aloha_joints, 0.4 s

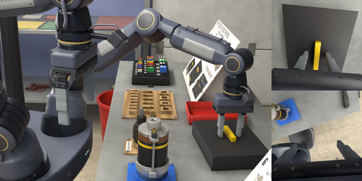R joints -8 -8 -6 89 -21 99 -1, 325 -329 291, 0 0 -100, 0 -100 0, 110. L joints -6 56 14 53 -31 80 -46, 622 117 61, 0 0 -100, -93 -36 1, 46. Torso joints 452. Base. Camera 617 -979 596, -24 90 -36, 96 27 2
[-0.112, 0.974, 0.244, 0.925, -0.544, 1.388, -0.800, 0.42, -0.137, -0.134, -0.100, 1.545, -0.368, 1.732, -0.021, 1.00, 0.452, 0.000, 0.000, 0.000]

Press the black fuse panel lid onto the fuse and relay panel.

[-0.114, 0.973, 0.242, 0.926, -0.546, 1.386, -0.799, 0.06, -0.137, -0.134, -0.100, 1.545, -0.368, 1.732, -0.021, 1.00, 0.452, 0.000, 0.000, 0.000]
